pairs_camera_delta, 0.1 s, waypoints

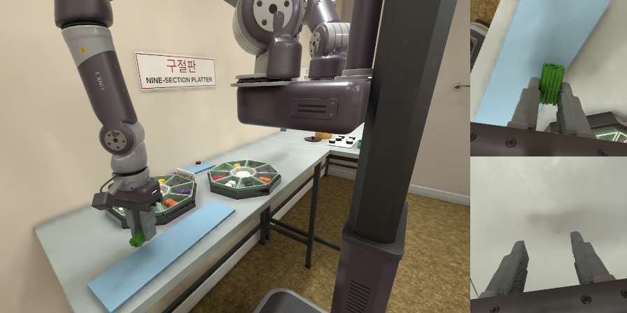R 251 -144 1044, 4 94 34, -54 30 -79, 55. L -208 170 480, 3 94 33, -95 -7 29, 25. Base. Camera 372, -4 -94 -33

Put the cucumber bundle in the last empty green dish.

R: position x=+0 y=+0 z=+0 rotation rx=-0.2 ry=+0.4 rz=+0.8 | L: position x=+24 y=-41 z=+62 rotation rx=-0.5 ry=-11.9 rz=-4.2 grip=-1 | base forward=+0 left=-1 turn_left=+0.0
